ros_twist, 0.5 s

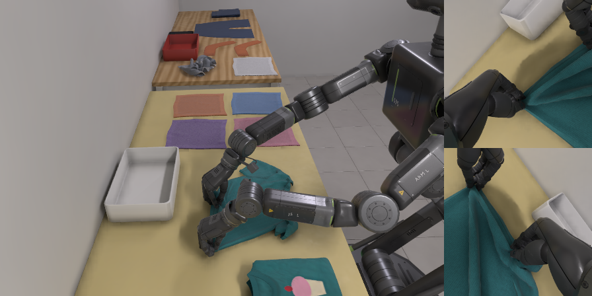R 654 68 25, 0 -1 -100, 91 42 0, 0, tips 16 40 125, 22 51 126, 4 49 126, -13 47 122, -28 49 109. L 665 248 21, 0 0 -100, -99 17 0, 0, tips 15 -40 125, 22 -53 127, 3 -48 125, -13 -47 122, -27 -49 109. Base. Camera 634 998 823, 0 -85 -53, -100 2 -3

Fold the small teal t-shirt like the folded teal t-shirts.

right_twist: {linear: {x: 0.000, y: 0.000, z: 0.000}, angular: {x: 0.00, y: 0.00, z: 0.00}}
right_gripper: {position: 0.041}
right_thumb: {thumb_x: -0.009, thumb_y: -0.114, thumb_z: 0.035}
right_index: {index_x: 0.003, index_y: 0.088, index_z: 0.016}
right_middle: {middle_x: 0.000, middle_y: 0.069, middle_z: 0.009}
right_ring: {ring_x: 0.000, ring_y: 0.049, ring_z: -0.001}
right_little: {little_x: -0.001, little_y: 0.044, little_z: 0.000}
left_twist: {linear: {x: 0.000, y: 0.000, z: 0.000}, angular: {x: 0.00, y: 0.00, z: 0.00}}
left_gripper: {position: 0.000}
left_thumb: {thumb_x: 0.000, thumb_y: 0.000, thumb_z: 0.000}
left_index: {index_x: 0.000, index_y: 0.000, index_z: 0.000}
left_middle: {middle_x: 0.000, middle_y: 0.000, middle_z: 0.000}
left_ring: {ring_x: 0.000, ring_y: 0.000, ring_z: 0.000}
left_little: {little_x: 0.000, little_y: 0.000, little_z: 0.000}
cmd_vel: {linear: {x: 0.000, y: 0.000}, angular: {z: 0.000}}
